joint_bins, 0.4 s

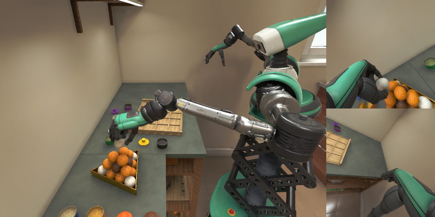R joints 121 70 -73 129 -93 95 -122, 420 -209 250, 0 0 -100, 100 0 0, 96, tips 15 -12 123, 21 106 124, 4 106 125, -13 107 122, -28 104 102. L joints 82 110 -68 106 57 -50 50, 458 639 162, 27 22 -94, -74 -58 -35, 19, tips 15 -23 124, 15 -69 125, 7 -43 69, -10 -41 61, -22 -40 55. Torso joints 205. Camera 70 963 544, 48 -74 -47, -84 -54 -1

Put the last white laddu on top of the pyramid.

128 128 128 128 128 128 128 255 128 128 128 128 128 128 128 128 128 128 128 128 128 128 128 123 127 118 127 116 140 141 11 128 128 128 128 128 128 128 128 128 128 128 128 128 128 128 128
